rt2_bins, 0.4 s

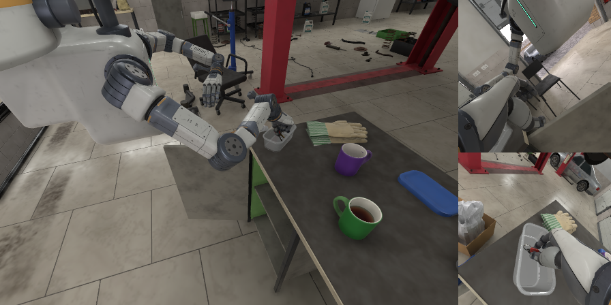R 528 -48 391, -3 9 -100, 96 28 0, 0, tips 16 53 123, 16 69 125, 6 45 63, -10 43 56, -22 41 51. L 286 152 476, -21 -45 -87, 37 79 -50, 50, tips 15 -14 124, 21 -79 125, 4 -79 125, -12 -80 122, -27 -82 109. Camera 165 -668 922, 17 72 -67, 96 -28 -5

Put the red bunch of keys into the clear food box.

0 128 128 125 128 128 128 255 128 128 128 128 128 128 128 128 128 128 128 128 128 128 128 128 128 128 128 128 128 123 128 128 128 128 128 128 128 128 128 128 128 128 128 128 128
